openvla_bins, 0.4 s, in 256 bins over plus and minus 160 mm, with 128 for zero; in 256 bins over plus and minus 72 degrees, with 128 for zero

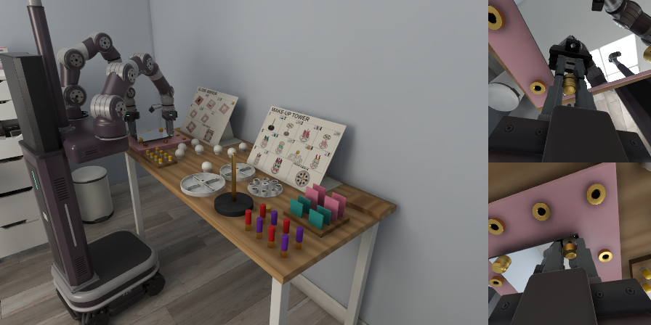R -417 -174 1735, -1 92 39, 50 34 -80, 22. L -627 -171 1740, -1 92 39, 7 39 -92, 22. Base. Camera 600, 1 -92 -40

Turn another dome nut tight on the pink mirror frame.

128 128 128 127 212 164 1 128 128 128 127 212 164 0 128 128 128
